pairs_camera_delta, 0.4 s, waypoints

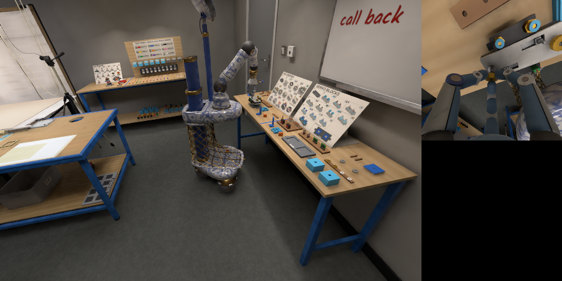R 401 -457 1742, 5 84 54, -71 41 -57, 15, tips 0 -17 145, 14 8 145, -13 7 146. Base. Camera 1392, -9 -84 -53

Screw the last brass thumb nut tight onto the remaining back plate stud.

position x=+1 y=-1 z=-1 rotation rx=+0.1 ry=-0.5 rz=+0.5 grip=-14 thumb thumb_x=+0 thumb_y=+5 thumb_z=-2 index index_x=-4 index_y=-5 index_z=-2 middle middle_x=+6 middle_y=-2 middle_z=-3 | base forward=+0 left=+0 turn_left=+0.0
